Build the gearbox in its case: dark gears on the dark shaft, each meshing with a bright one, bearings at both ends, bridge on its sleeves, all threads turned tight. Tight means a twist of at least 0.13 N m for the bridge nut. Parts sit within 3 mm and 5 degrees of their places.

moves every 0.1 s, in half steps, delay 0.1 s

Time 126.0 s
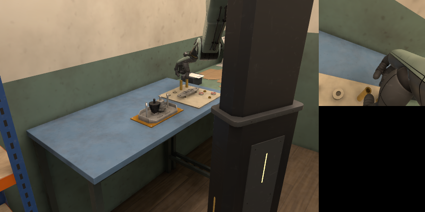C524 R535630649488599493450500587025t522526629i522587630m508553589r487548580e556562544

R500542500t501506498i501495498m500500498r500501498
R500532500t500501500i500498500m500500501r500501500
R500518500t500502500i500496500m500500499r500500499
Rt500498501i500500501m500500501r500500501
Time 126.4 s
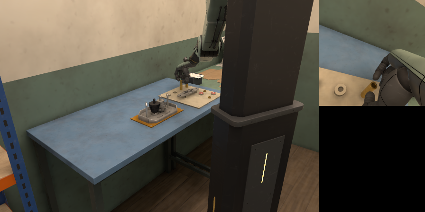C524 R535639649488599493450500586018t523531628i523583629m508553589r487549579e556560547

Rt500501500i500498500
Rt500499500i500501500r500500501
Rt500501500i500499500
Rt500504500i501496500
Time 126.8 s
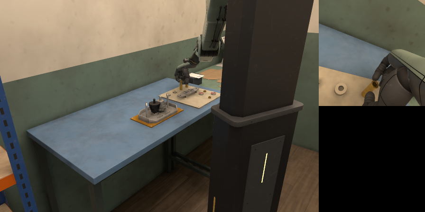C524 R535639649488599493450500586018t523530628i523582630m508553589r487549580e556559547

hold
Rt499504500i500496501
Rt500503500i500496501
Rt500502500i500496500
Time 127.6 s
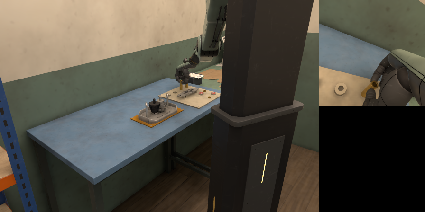C524 R535639649488599493450500586006t522537629i524572631m508553589r487549580e556560547

Rt500502499i500497498m500500499r500500499
Rt501506496i501493495m500500496r500500496
Rt501510495i502489494
Rm500500496r500500496
Rt501511496i502489495m500500496r500500497
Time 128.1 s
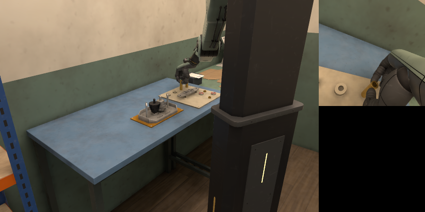C524 R535640649488599493450500587004t523539628i524570630m508553586r487549577e556560547

Rm500500496r500500497
R500496500i502488495m500500496r500501497
R500482500i502488494m500500496r500501497
R499464497500498500500
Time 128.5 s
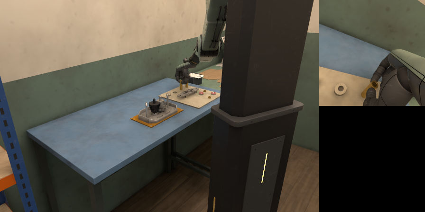C524 R535639649488599493450500586003t523539628i524570631m508553582r487549573e556560547

R494448487500496500500m500500497r500501497
R486440473500494500500
R477442457499490502500m500501498r500501497
R468450442497486501500
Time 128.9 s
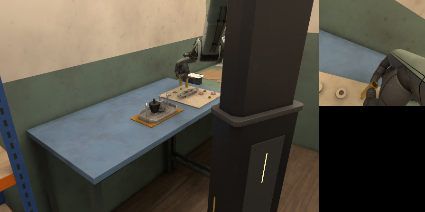C524 R534629646489599494448499585003t522539628i524570631m508553577r486550569e555565541

R462458429498482499500
R457464419497480501500
R453468409497480501500
R449470404497480501500
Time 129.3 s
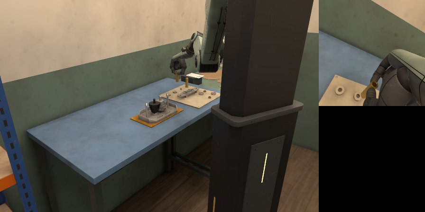C524 R526619632490599492438500578004t522539628i524570631m508554576r486551567e553575530

R447476403497478501500
R449480404497478501500
R449484404496480502500
R447486403496480502500
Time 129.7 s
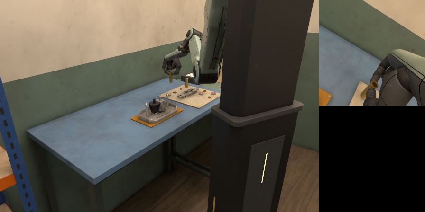C524 R517614613491599491428500569004t522539628i524570631m508554576r486551567e549583517

R448488402497478501500
R447492401497478501500
R446494402497478501500
R447496403497478501500
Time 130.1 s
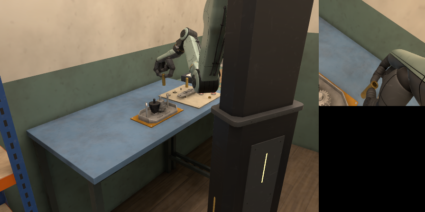C524 R506611592492599490418500558004t522539628i524570631m508554576r486551567e547588504

R448498402497480501500
R448502402497480501500
R449508404497480501500
R454512412497480501500
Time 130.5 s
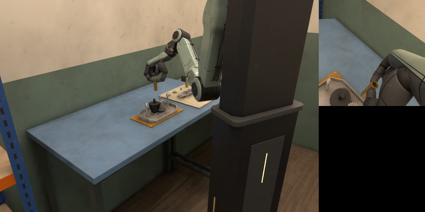C524 R493610568495599488410500543004t522539628i524570631m508554576r486551567e546591491

R461518426499484502500
R471524449499490502500
R484522469
R494512487
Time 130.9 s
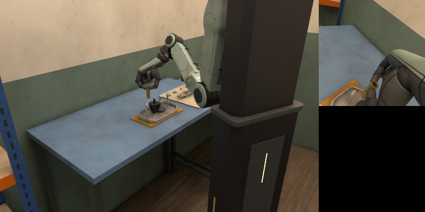C524 R485613553496599488406500533004t522539628i524570631m508554576r486551567e547593481

hold
hold
R497500493501500503500
R494502487501500506500
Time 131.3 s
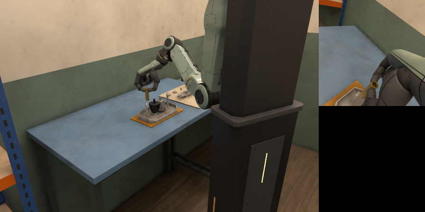C524 R484615550496599487405500532004t522539628i524570631m508554576r486551567e548593480

R493502484501500506500
R495502485502500504500
R496504491
R498506499502500501500
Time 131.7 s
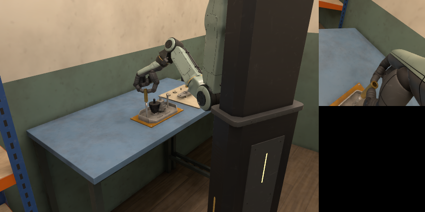C524 R483616547493599488405497532004t522539628i524570631m508554576r486551567e549593476

R500508500
R500512500
R500520500
R500528500
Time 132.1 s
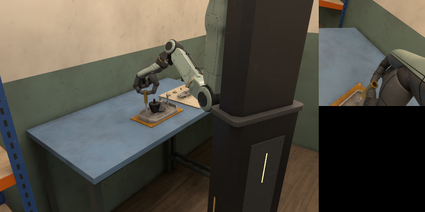C524 R482617547492599489405496532004t522539628i524570631m508554576r486551567e550593474

R500538500
R500544500
R500548500
R498548499
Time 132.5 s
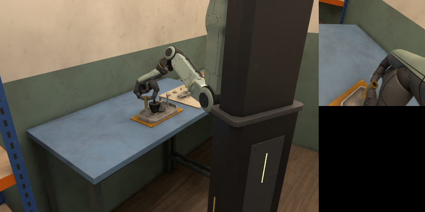C524 R482626547492599489405496532004t522539628i524570631m508554576r486551567e551593472

R498542499
R498536499
R498528499
R498520499
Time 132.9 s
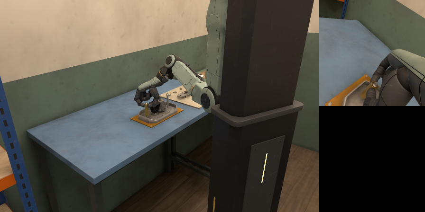C524 R482635547492599489405496532004t522539628i524570631m508554576r486551567e552593470

R498510499
hold
R500502500
hold
Rt501508497i502491496r500501500
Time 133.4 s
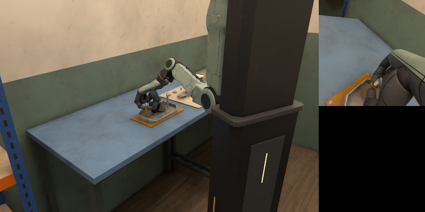C524 R482638547492599489405496532004t522539628i524570631m508554576r486551567e552593470

Rt500503499i500497499r500501500
R498500499t500499500i500501500r500499500
Rr500499500
R500494500t500499500i500501500
R500474500t500499500i500501500
R501454503t500497500i499503500
R511454521500504500500t501493500i499509499m500499504r500499504
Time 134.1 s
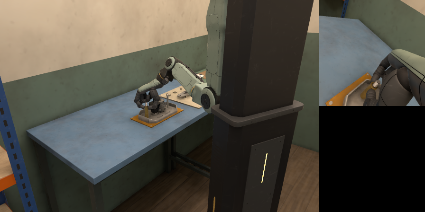C524 R482636546492599489405496532007t522537629i524572631m508554576r487551567e552593470

R523462543498510499500t501491500i499511499m500499508r500499506
R535470564498518499500t500495500m500498509r500497508
R543478579498526499500t500499500m500500507r500499507
R549484585498528499500m500500505r500500506
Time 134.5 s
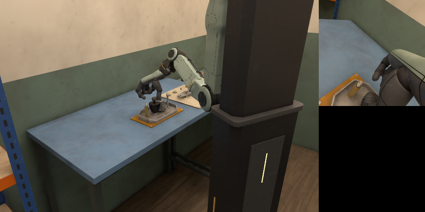C524 R487627555491599490408496539020t523528628i523582630m508552584r487549573e550593476

R551486588500530500500t500501500
R550490590501530498500m500500502r500500502
R550492590501530498500
R550494590501530498500
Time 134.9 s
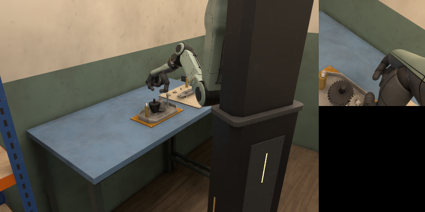C524 R496624572489599490418496557019t522529628i523583630m508552589r487549579e548592485

R551496588499532497500
R550496590499532497500
R548498589501530498500
R548500589501530498500
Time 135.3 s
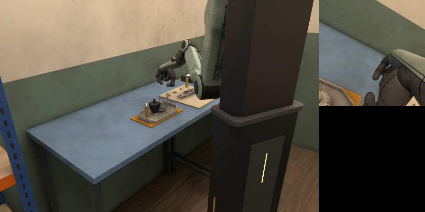C524 R509623594488599492435498576019t522529628i523583630m508552589r487548580e548590497

R551500588501530498500
R550500590501530498500
R550502590501532498500
R550504590501532498500
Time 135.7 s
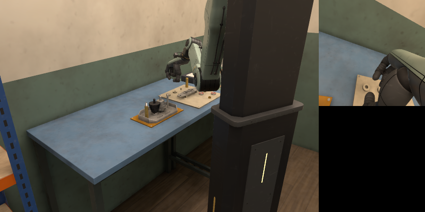C524 R520623614486599494454499589019t522529628i523583630m508552589r487548580e550586509

R548504589501530498500
R548506589501530498500
R548508589501532498500
R548510589502532497500
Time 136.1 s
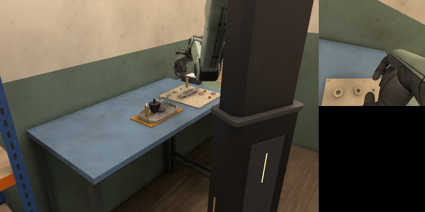C524 R531624634485599496476500597019t522529628i523583630m508552589r487548580e551579523

R549512587504530498500
R545516580504528498500
R538518568501524498500
R526522549501516498500
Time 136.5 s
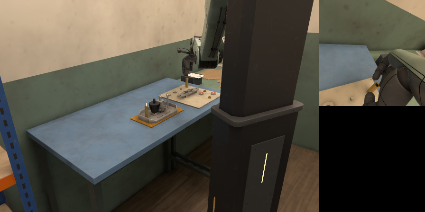C524 R540626651485599499495501600019t522529628i523583630m508552589r487548580e553569537

R516524531
R508516514
hold
hold
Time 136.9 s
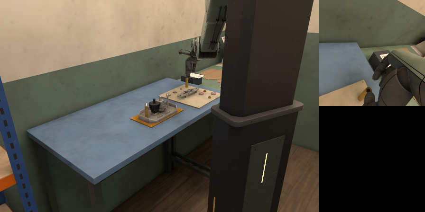C524 R546630661485599500505501600019t522529628i523583630m508552589r487548580e554561546

hold
hold
hold
R499502502
